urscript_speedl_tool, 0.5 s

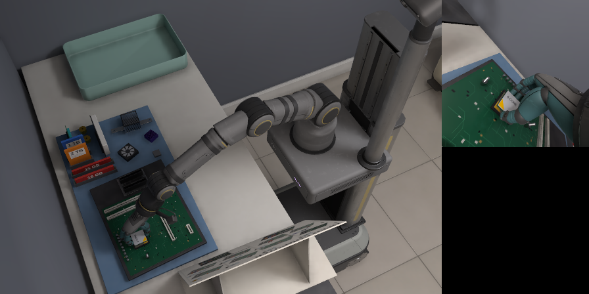R -270 1350 643, 0 100 -1, -88 0 -47, 36, tips 13 13 105, 20 61 105, 5 61 105. Base. Camera 1398, -2 81 58, 100 2 0

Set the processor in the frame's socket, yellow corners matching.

speedl(in_tool([0.000, 0.000, 0.005, 0.00, 0.00, 0.00]), a=5)
rq_move(189)
set_thumb([0.000, 0.000, 0.000])
set_index([0.000, 0.000, 0.000])
set_middle([0.000, 0.000, 0.000])
set_base([0.000, 0.000, 0.000])
